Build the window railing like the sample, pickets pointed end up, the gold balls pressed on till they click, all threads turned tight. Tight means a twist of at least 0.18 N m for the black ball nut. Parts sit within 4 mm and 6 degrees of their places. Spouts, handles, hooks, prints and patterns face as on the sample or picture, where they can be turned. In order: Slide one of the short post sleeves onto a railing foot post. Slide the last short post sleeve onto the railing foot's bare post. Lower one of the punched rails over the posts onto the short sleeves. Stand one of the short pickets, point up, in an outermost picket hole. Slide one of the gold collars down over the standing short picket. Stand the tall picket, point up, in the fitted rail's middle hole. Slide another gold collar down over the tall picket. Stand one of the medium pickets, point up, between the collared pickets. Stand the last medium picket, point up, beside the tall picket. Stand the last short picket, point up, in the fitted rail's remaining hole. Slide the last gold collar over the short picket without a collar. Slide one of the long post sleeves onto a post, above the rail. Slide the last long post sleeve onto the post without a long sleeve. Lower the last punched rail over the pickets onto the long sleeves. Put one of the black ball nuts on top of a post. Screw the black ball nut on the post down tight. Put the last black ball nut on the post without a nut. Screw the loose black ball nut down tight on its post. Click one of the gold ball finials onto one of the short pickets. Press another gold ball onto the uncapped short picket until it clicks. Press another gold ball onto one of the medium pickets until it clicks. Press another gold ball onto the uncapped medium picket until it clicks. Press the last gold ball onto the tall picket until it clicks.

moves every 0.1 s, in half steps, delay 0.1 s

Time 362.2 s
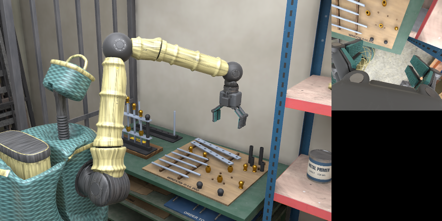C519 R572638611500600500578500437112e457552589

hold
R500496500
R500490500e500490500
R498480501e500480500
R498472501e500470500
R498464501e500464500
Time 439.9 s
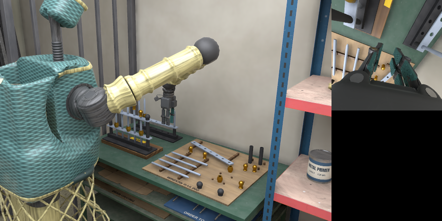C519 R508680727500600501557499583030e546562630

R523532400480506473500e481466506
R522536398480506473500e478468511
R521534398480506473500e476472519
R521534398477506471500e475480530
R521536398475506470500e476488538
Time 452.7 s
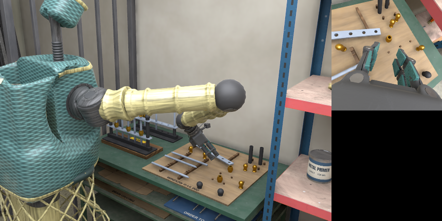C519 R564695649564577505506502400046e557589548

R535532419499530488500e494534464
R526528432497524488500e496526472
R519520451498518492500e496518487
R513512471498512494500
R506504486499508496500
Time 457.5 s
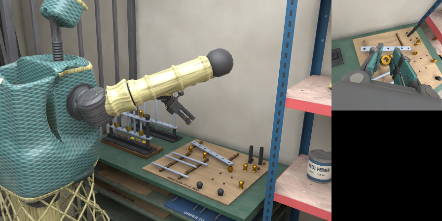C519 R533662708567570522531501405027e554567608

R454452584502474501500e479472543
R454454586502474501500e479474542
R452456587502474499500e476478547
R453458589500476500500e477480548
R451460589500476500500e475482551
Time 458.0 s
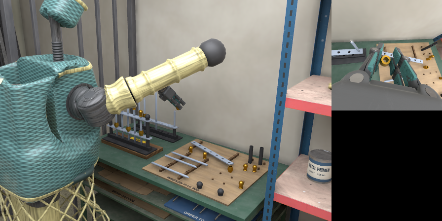C519 R521650731560570538553501415027e548560622

R451464589500478500500e474486553
R451468589502480499500e472490556
R449470592502480499500e469492559
R449476592500482500500e469494559
R449482592501484502500e466500564
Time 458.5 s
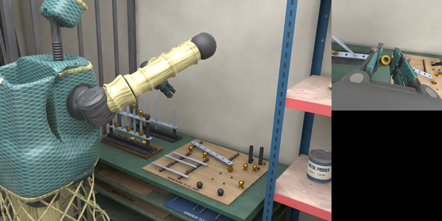C519 R509641754553570548567500426027e542557635

R449486592502486501500e463504567
R449494590502488499500e460510570
R452500585502490499500e459514568
R460506572e463516561
R469510557500496500500e470514548
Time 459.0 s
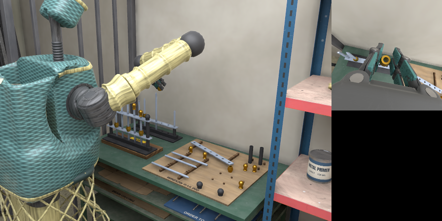C519 R495638779546571554576501435027e531558653

R480510537e480514533
R489508520
R496504507
hold
hold
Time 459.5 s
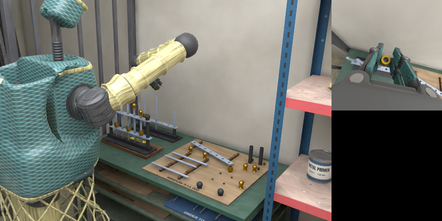C519 R490641788545571555577501436027e526561662

R500508500
R502516499
R502522499
R500524500
R500526500
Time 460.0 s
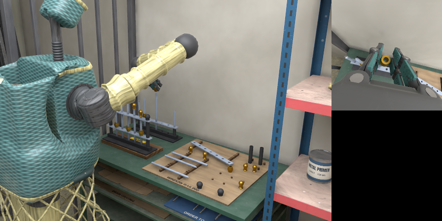C519 R491644788545571555577501436027e526562663

R500532500
R498546501e505530511
R498560501502500499500e504538515
R500568500e503538516
R499568498e503540516
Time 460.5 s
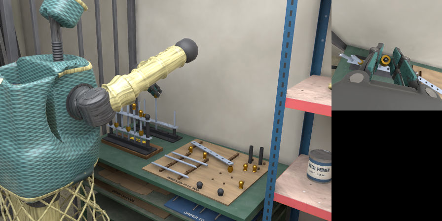C519 R491657789545570555577501436027e527571667

R499568498e503542516
R500570500e501544516
R500570500e499544517
R498570501e497544518
R498566501e498544515
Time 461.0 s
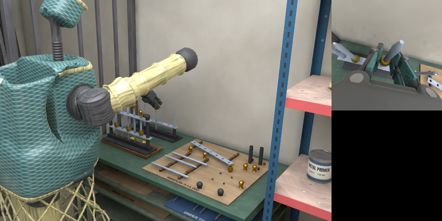C519 R491675789545570555577501436027e527580670

R499566498e496544516
R499556498e497534511
R499544498e498532509
R499530498
R498518501
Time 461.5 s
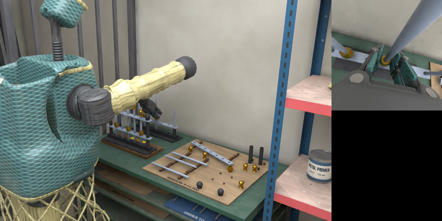C519 R491692789545570555576501436027e526592674

R498508501
hold
hold
R500500500500500500513
hold
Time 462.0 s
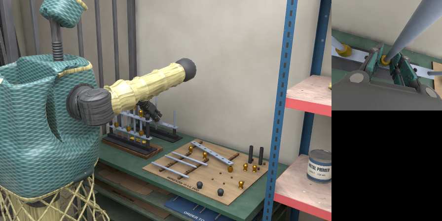C519 R491694789545570555577501436027e526593674

hold
hold
R497492497
R493482492
R487462485
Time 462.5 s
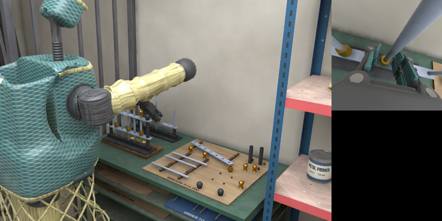C519 R491693788545570555577501436040e526592674

R481442476
R474428468e505450482
R474422466e508450477
R474424468
R477432471
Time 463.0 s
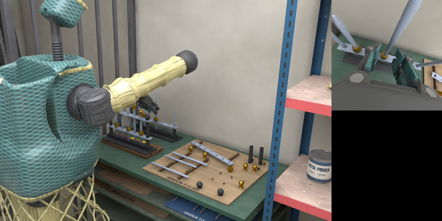C519 R484675781545570556577501436040e528578668

R483448476496500501500
R494472479495496504500
R507496473490490507500
R520512463484484511500e539500453
R526518455479478514500e549504440
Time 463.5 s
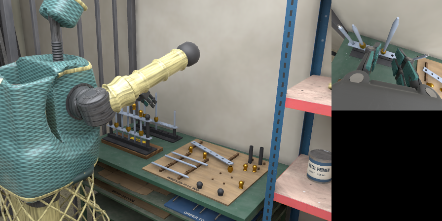C519 R482667773540575554580500440040e532572660

R529520450477476515500e548502436
R531520449475474514500e541498440
R529522450475474514500e536500444
R529522450474474512490e531502449
R531522447472474510500e527506457
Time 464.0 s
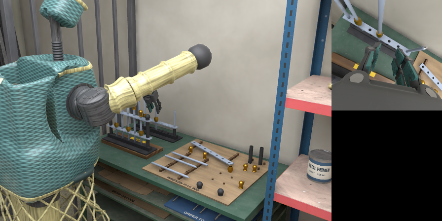C519 R490673760518589542592501460040e543572645

R531520449472476510500e524510462
R529520450471476508500e522514467
R531522449471474506500e517516474
R531522447470474504500e515514479
R531522447471474502500e511514487
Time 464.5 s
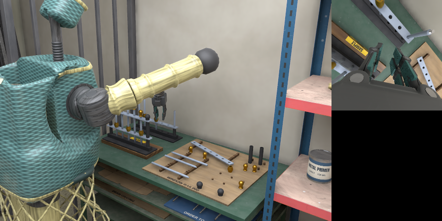C519 R499679745503598520599501484030e548575636

R531520447471476502500e509514489
R531520447471476500500e505512496
R533522449470474498500e502510501
R533522449470474496500e500508506
R531520449469474494500e496504509
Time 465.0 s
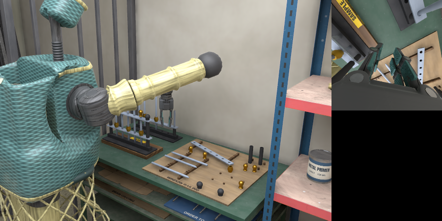C519 R506684732500600497600501505030e550578634

R531520449471474494500e495502512
R533520449472474491500e494500514
R533520449472474491500e492500517
R533520447472474489500e490496517
R533520449471474487500e489496520
